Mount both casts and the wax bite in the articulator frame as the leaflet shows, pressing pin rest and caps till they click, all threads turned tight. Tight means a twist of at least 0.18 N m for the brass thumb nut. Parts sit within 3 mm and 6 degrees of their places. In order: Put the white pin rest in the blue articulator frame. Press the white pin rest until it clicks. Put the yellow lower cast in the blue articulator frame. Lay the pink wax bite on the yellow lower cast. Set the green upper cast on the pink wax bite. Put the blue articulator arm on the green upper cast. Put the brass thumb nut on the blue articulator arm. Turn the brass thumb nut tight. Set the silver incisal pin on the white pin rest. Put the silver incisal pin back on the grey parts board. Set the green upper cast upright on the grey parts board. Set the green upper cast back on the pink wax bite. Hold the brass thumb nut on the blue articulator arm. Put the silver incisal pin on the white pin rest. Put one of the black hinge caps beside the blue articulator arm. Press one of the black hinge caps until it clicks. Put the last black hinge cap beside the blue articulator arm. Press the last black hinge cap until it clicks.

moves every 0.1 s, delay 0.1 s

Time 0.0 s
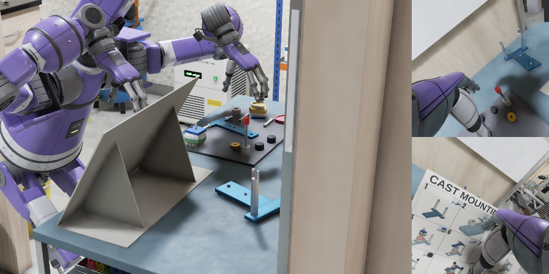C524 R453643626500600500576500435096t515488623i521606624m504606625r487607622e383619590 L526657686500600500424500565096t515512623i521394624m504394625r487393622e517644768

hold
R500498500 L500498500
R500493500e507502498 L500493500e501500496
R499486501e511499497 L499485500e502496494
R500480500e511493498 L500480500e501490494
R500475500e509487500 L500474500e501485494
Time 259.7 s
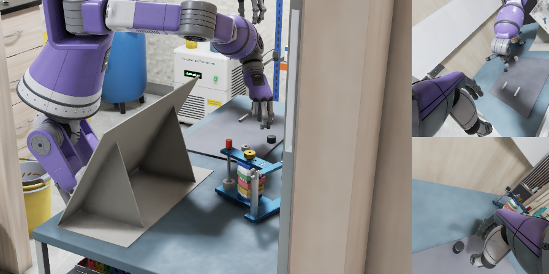C524 R542680690500600500519500402039t515520624i524574626m506574626r490540566e495600662 L538626780500600500443500582058t514490624i523417626m506417625r490460566e475602848

hold
hold
R506508501
R511516503
R515524503
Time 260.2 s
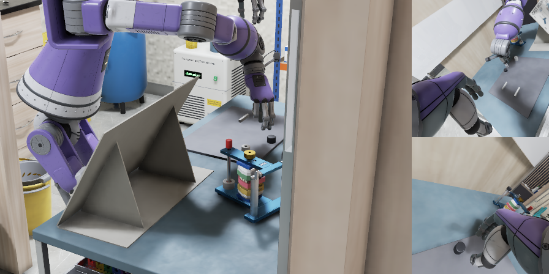C524 R544683690500600500519500402039t515520624i524574626m506574626r490540566e496602664 L538626780500600500443500582058t514490624i523417626m506417625r490460566e475602848

R515525503
R510525502
R505519502
R502511500
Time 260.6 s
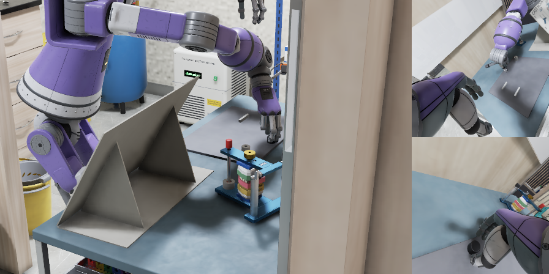C524 R548692691499600500519500402039t515520624i524574626m506574626r490540566e496610669 L538626780500600500443500582058t514490624i523417626m506417625r490460566e475602848

hold
hold
hold
Rt500503500i500496500m500497500
Rt500505500i500494500m500495500
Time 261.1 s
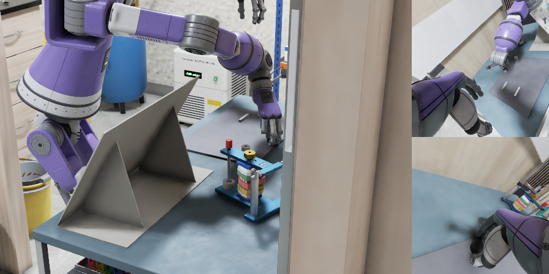C524 R548693691500600500519500402038t515520624i524573626m506573626r490540566e496611669 L538626780500600500443500582058t514490624i523417626m506417625r490460566e475602848

Ri500494500m500495500
Rt500505500i500494500m500495500
Rt500504500m500495500
Rt500504500
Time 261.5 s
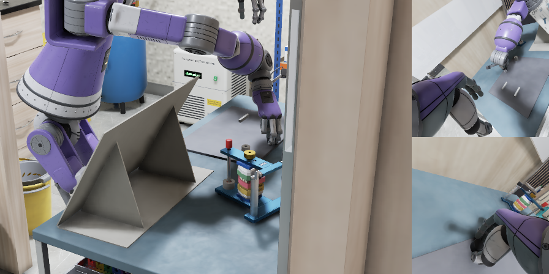C524 R548693691500600500519500402025t515526625i524565626m506567626r490540566e496611669 L538626780500600500443500582058t514490624i523417626m506417625r490460566e475602848

Rt500510497i499494498m500495498r500500499
Rt502521494i498488497m500491496r500500497
R500498500t502521493i498487496m500490496
R500487501t502517495i498489497m500493498r500500497
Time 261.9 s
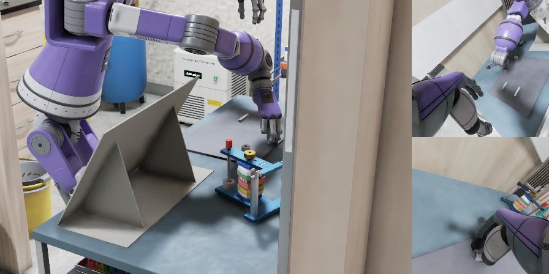C524 R548693691500600500519500402018t515530624i524564626m506563624r490541564e496611669 L538626780500600500443500582058t514490624i523417626m506417625r490460566e475602848

R500472501t502513496i499491497m500495498r500500497
R500457500t502508498i499493498m500498499
R500449499t501506499i499495499m500499500r500500497
R499443494t501505499i499496499r500501497e497465486
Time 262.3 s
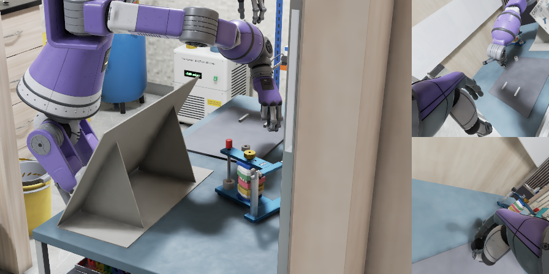C524 R548678691500600500519500402019t515529624i524564626m506562624r490541560e496602665 L538626780500600500443500582058t514490624i523417626m506417625r490460566e475602848

R498445487t501505499m499500500e494465482
R495456473t501504499i500496499r500501499e489471473
R493465459t501503499i500497499m500501500r500501501e484478463
R491480449500501501500t501502499r500500502e480485459
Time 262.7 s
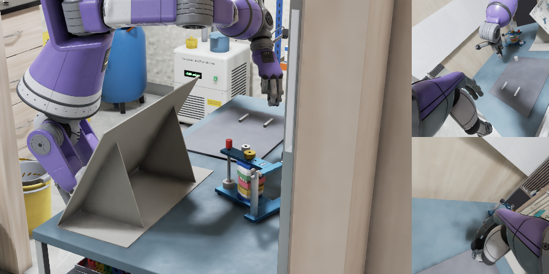C524 R546659682501600500519500402020t515528624i524564626m506563625r490542558e492589654 L538626780500600500443500582058t514490624i523417626m506417625r490460566e475602849

R490490444r500499503e478492458
R490496443t501504499i499496499m500499500e475495459
R490499444t501509498i499494499m500497499r499500500e474497462
R489500443t502515497i498492498m500494498r500501498e473498465
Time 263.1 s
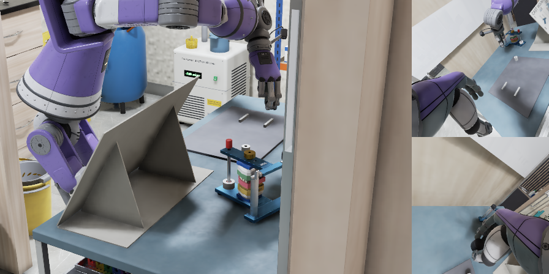C524 R542656658500600500518500402020t515528624i524564625m506563625r490541561e481587638 L538626780500600500443500582058t514490624i523417626m506417625r490460566e475602848

R489501444500501500500t502516496i498491498r500501497e472499468
R489500442t502513496
R490499443t502509498i499493498m500497499r500501498
R490501443499501500500t501504499i500495498m500499500r500501498
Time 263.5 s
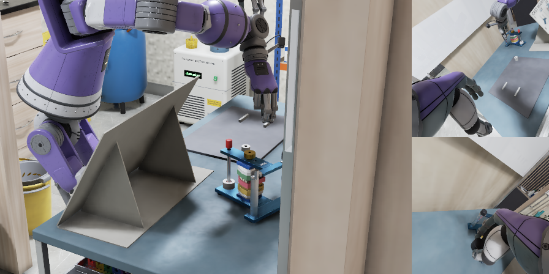C524 R537656636500600501518501402018t515529624i524564626m506562624r490542558e469587625 L538626780500600500443500582058t514490624i523417626m506417625r490460566e475602849

R490500442499501500500t501503500i500496499r500501500e472504478
R490500444m500500501r500499502e473503481
R490500443t501503499r500499503e474504483
R490500443500501500500t501503499i499497499r500499503e476503486
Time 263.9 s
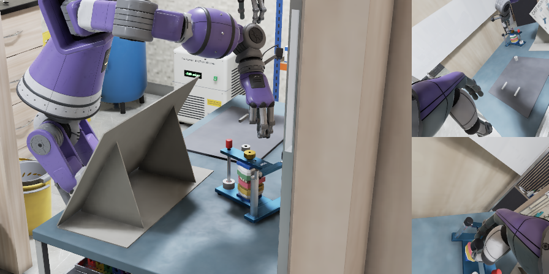C524 R532656612500600500517500401020t515528625i524564626m506563625r490542559e457589617 L538626780500600500443500582058t514490624i523417626m506417625r490460566e475602848

R490500443t501502499m500500499r500499503e477504488
R490499445t500502500e480505490
R490501447r500499502e484506492
R493507461t500503499r500500502e491504496
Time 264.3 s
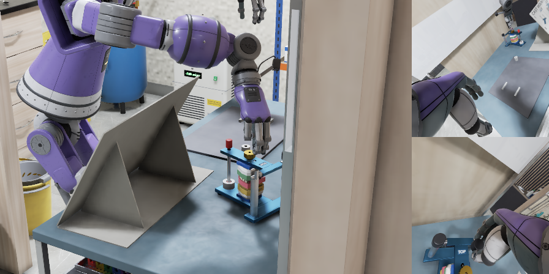C524 R528656589499600501516501401021t515527625i524563625m506563625r490541562e450591613 L538626780500600500443500582058t514490624i523417626m506417625r490460566e475602848

R496512476t501504499r500500501e497506498
R498510490t501503499
Rt501505499
Rt501508499i499496499m500498500r500500498
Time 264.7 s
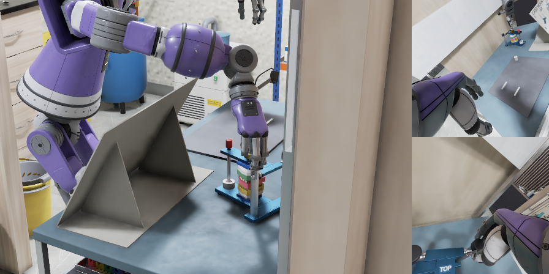C524 R526660583499600500516500401021t515527624i524563626m506563625r490541563e449593612 L538626780500600500443500582058t514490624i523417626m506417625r490460566e475602848

Rt501509498i499495499r500500497
hold
Rt501505499i500495499r500501497
Rt500504499i500496499m500499499r500501499
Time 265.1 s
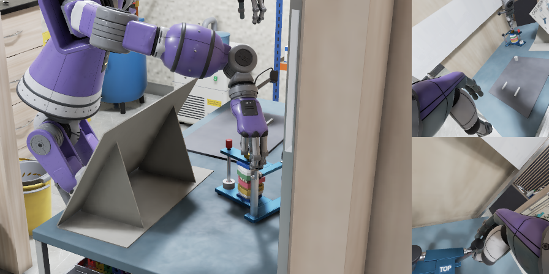C524 R526660583500600500516500401019t515529624i524564626m506563625r490541560e449593612 L538626780500600500443500582058t514490624i523417626m506417625r490460566e475602848

R501500501t500503500
Rt500502500i499497499r500500502
Rm500501500r500499503
Ri499498499
